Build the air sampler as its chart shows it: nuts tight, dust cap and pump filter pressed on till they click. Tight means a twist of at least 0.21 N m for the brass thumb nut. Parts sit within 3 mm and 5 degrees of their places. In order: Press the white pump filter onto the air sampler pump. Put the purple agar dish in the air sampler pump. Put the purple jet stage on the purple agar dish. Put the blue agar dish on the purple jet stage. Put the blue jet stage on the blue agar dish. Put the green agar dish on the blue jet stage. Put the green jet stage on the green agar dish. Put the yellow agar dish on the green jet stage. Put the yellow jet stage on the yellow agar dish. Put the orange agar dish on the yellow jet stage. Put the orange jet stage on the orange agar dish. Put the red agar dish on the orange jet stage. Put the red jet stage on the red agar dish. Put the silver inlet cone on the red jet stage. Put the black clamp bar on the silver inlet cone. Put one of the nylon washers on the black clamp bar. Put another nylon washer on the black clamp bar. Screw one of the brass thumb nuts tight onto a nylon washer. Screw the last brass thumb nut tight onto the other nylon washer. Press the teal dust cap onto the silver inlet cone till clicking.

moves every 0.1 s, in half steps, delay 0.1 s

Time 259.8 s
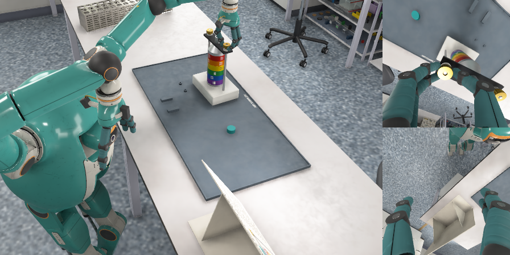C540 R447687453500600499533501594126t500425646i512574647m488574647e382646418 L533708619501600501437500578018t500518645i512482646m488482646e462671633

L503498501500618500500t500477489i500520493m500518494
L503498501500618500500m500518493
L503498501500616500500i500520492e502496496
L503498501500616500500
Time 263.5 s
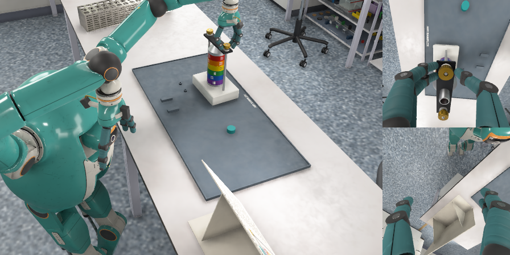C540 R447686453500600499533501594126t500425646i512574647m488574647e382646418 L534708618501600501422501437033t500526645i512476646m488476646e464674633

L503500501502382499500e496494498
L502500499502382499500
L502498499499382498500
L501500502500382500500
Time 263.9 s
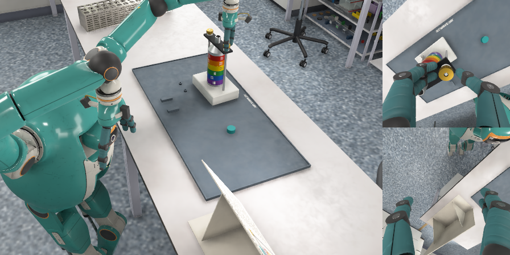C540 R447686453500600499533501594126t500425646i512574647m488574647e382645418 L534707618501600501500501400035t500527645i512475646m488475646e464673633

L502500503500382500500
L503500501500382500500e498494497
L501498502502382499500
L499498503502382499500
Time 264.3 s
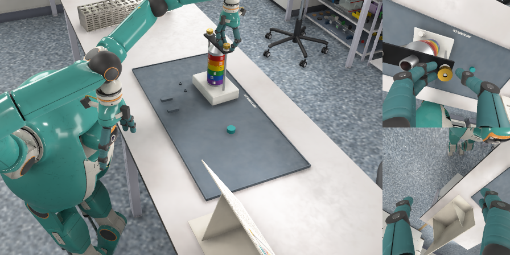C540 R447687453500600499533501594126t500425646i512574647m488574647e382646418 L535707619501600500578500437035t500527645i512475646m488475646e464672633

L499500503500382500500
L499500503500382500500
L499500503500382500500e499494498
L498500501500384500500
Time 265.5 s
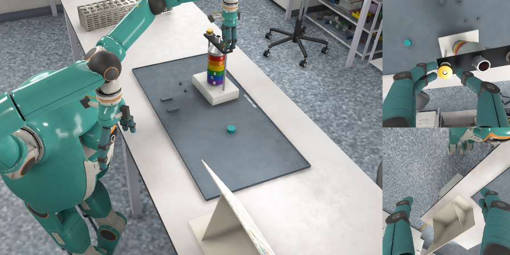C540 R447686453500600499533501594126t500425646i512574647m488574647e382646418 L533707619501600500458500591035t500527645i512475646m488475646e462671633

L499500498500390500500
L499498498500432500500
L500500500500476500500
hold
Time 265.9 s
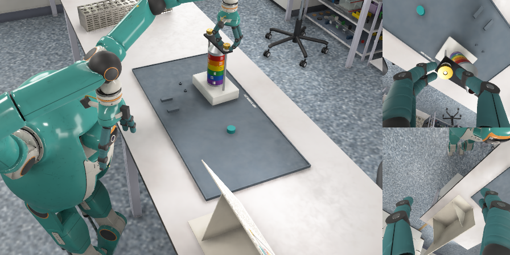C540 R447686453500600499533501594126t500425646i512574647m488574647e382646418 L533707619501600501412500548035t500527645i512475646m488475646e462671633

hold
Lt500496500i500504500m500503500
L500500500500504500500t500488500i500511500m500511500
L500500500500516500500i500511500
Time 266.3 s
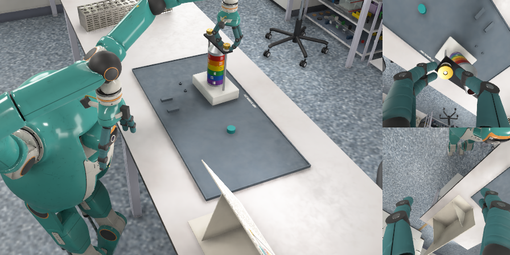C540 R447686453500600499533501594126t500425646i512574647m488574647e382646418 L533707619501600501413500549028t500523645i512478646m488478646e462671633

L500500500500534500500t500495500i500504500m500504500
L501500502500568500500t500494497i500504498m500503498
L501500502500600500500t500485492i500511495m500510495e499496498
L501500502500614500500t500476488i500518492m500517493
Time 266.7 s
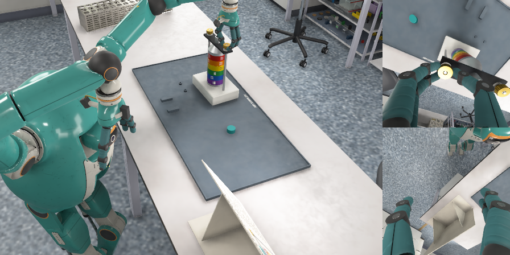C540 R447687453500600499533501594126t500425646i512574647m488574647e382646418 L533707619501600501446500584019t500518645i512481646m488482646e462671633

L501498502500618500500t500478489
L501498502500618500500t500478490i500519493m500517494
L503498501500616500500
L501498502500616500500
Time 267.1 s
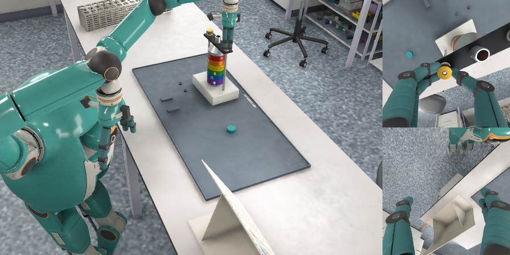C540 R447686453500600499533501594126t500425646i512574647m488574647e382646418 L534707619501600500531499595017t500516644i512481646m488482646e463672633

L501498502500616500500i500520492m500518493e502494496
L500498500501616502500
L500498500502618499500
L501498502500618500500
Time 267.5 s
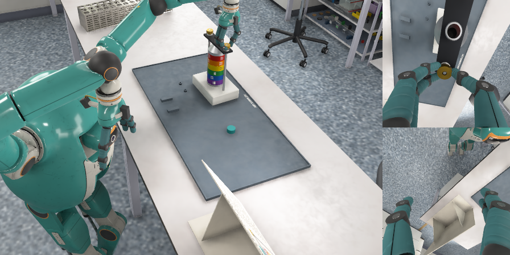C540 R447686452500600499533501594126t500425646i512574647m488574647e382646418 L534707619501600500593499536017t500516644i512482646m488482646e463672633

L501498502500616500500
L501498502500616500500
L501498502502616499500
L501498502502616499500e497496499
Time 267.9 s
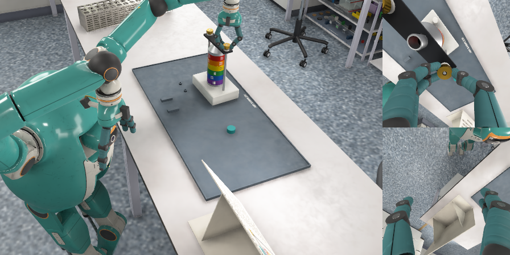C540 R447686452500600499533501594126t500425646i512574647m488574647e382646418 L534708618501600501587500451017t500517644i512482646m488482646e464673633

L501498502500618500500
L501498502500618500500
L501498502500616500500
L502498503499616498500
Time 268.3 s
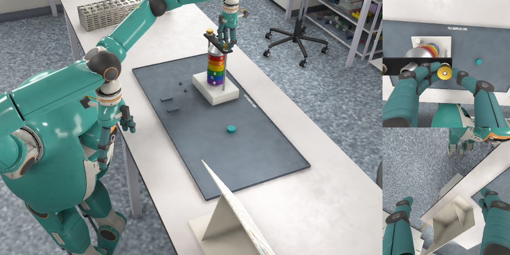C540 R447686453500600499533501594126t500425646i512574647m488574647e382645418 L534708618500600501517501402017t500517645i512482646m488483646e464673633

L501498502499618498500
L501498502500618500500e497498499
L501498502500616500500
L501498502500616500500
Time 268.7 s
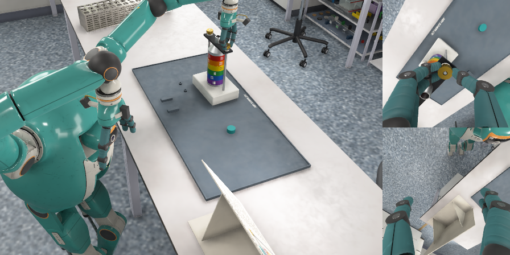C540 R447687453500600499533501594126t500425646i512574647m488574647e382646418 L533708618501600501435501424017t500517645i512483646m488483646e463673634

L501498502500618500500
L501498502500618500500
L501498502500610500500
L501498502500568500500
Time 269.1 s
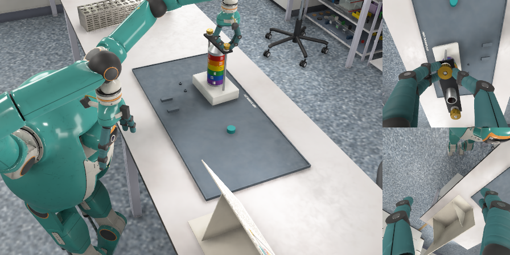C540 R447686453500600499533501594126t500425646i512574647m488574647e382646418 L533708619501600501400501500017t500517645i512483646m488483646e463674634

L502498499500524500500
Le498492497
hold
hold
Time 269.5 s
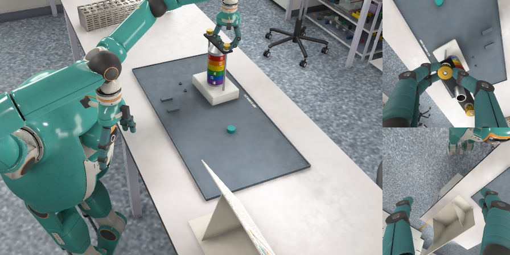C540 R447686453500600499533501594126t500425646i512574647m488574647e382646418 L533708619501600501401501511017t500517645i512483646m488483646e463674634

hold
Lt500483492i500514494m500512495
L502498499500496500500t500494498i500505499m500504499
L502498499500490500500t500501500i500499500m500499500
L500498500500476500500t500502500i500498500m500498500
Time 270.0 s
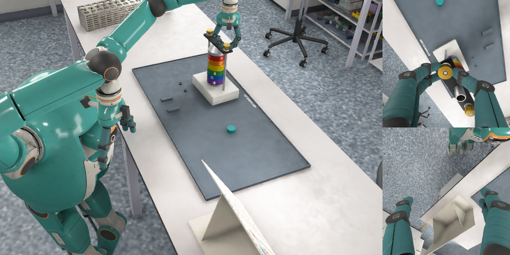C540 R447686453500600499533501594126t500425646i512574647m488574647e382646418 L533708619501600501400501507020t500519645i512482646m488483646e463673634

L502498499500438500500t500502500i500496500m500497500
L501500497500402500500t500503500i500496500m500496500
L501500497500386500500t500505500i500494500m500494500
L502500499500382500500t500505500
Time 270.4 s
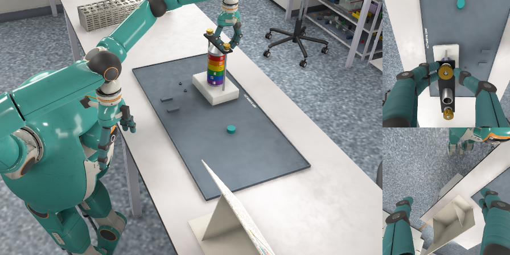C540 R447686453500600499533501594126t500425646i512574647m488574647e382646418 L533707618501600501416501446028t500523645i512478646m488478646e464674634

L503500501500382500500e498494497
L503500501500382500500
L502500499501382497500
L502502499502382499500
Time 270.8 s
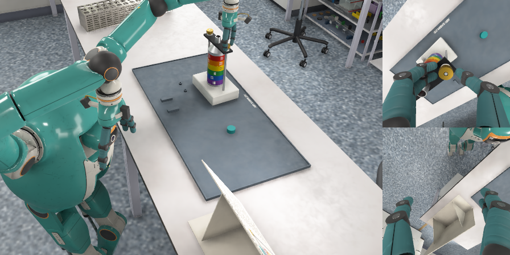C540 R447686453500600499533501594126t500425646i512574647m488574647e382646418 L534707618501600501489501401035t500527645i512475646m488475646e464673633

L501500502500382500500
L502500503500384500500e498494497
L501500502500384500500
L501498502500382500500
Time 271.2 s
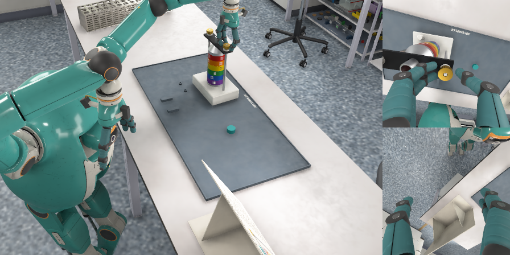C540 R447687453500600499533501594126t500425646i512574647m488574647e382646418 L534707619501600501570500429035t500527645i512475646m488475646e464672633

L501498502500382500500
L499500503502382499500
L499502503502382499500
L499500503500382500500e497496499
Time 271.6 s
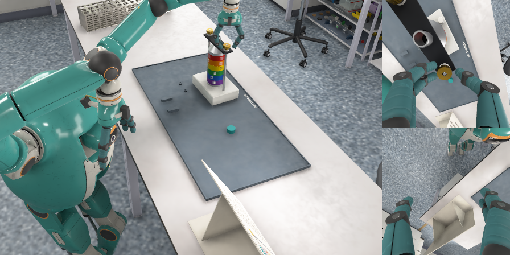C540 R447686453500600499533501594126t500425646i512574647m488574647e382646418 L534707619501600501599499510035t500527645i512475646m488475646e464672633

L498500501500382500500
L498500501500382500500
L498502501500382500500
L498500501500382500500e496496500
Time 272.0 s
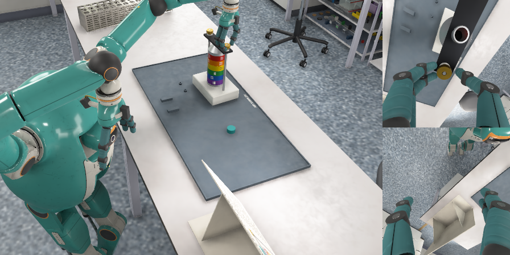C540 R447686453500600499533501594126t500425646i512574647m488574647e382646418 L534708619501600501554499584035t500527645i512475646m488475646e463672633

L497500499500382500500
L496498498500382500500
L497500499500382500500
L497500499500382500500e496494500
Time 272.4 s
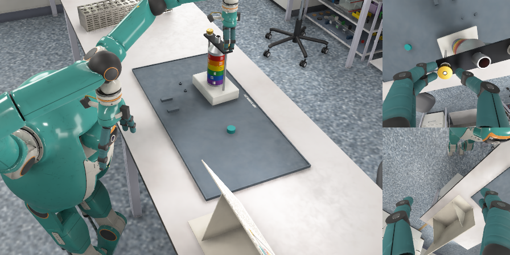C540 R447686453500600499533501594126t500425646i512574647m488574647e382646418 L533707619501600500469500595035t500527645i512475646m488475646e463672633

L499500498500382500500
L501500497502392499500
L500502500500432500500
L500500500500476500500
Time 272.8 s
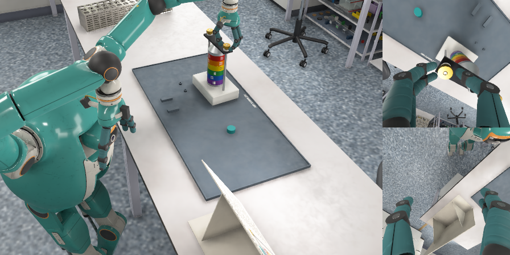C540 R447687453500600499533501594126t500425646i512574647m488574647e382645418 L533707619501600501413500550035t500527645i512475646m488475646e462671633

hold
hold
Lt500496500i500504500m500503500
L500500500500504500500t500488500i500511500m500511500
L500500500500516500500t500488500i500511500
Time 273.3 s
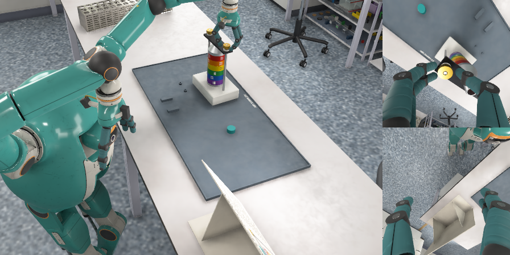C540 R447686453500600499533501594126t500425646i512574647m488574647e382645418 L533707619501600501413500549032t500525645i512476646m488476646e462671633

L500500500500534500500t500495500i500504500m500504500
L501500502500568500500t500494497i500504498m500503498
L501500502500600500500t500484492i500511495m500510495
L501500502498614501500t500476488i500519492m500517493e499498498
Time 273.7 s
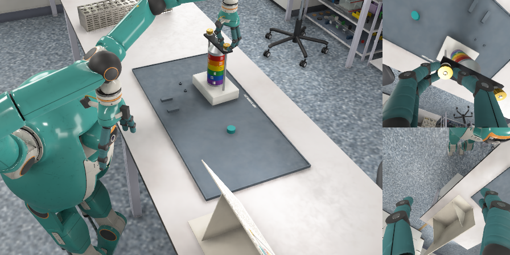C540 R447686453500600499533501594126t500425646i512574647m488574647e382645418 L533707619501600501438500578020t500519646i512481647m488482646e462672634

L501498502498616501500
L503498501500616500500t500477489i500519492m500518493
L503498501500618500500
L503498501500618500500i500520492
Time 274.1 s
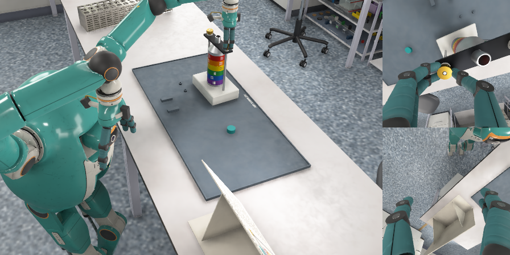C540 R447686453500600499533501594126t500425646i512574647m488574647e382646418 L534708619501600500520499598017t500517644i512482646m488482645e463672633

L503498501500618500500
L503498501500616500500e501498497
L501498502500616500500
L500498500500618500500
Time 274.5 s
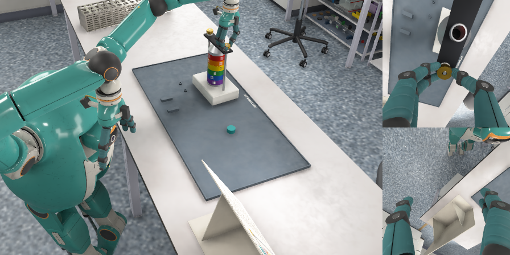C540 R447686452500600499533501594126t500425646i512574647m488574647e382646418 L534708619501600500589499546017t500516644i512482646m488482646e464672633

L501498502500618500500
L501498502500616500500e499498498
L501498502499616498500
L501498502499616498500
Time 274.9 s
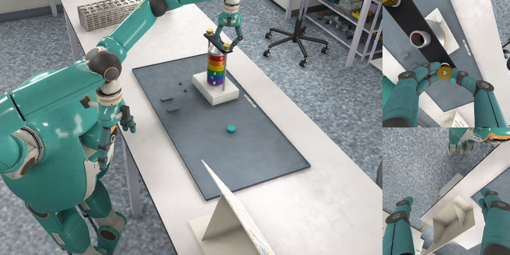C540 R447686452500600499533501594126t500425646i512574647m488574647e382646418 L534708618500600500592500461017t500516644i512482646m488482646e464672633

L501498502502616499500
L501498502502618499500
L501498502500618500500e497498499
L499498503500616500500
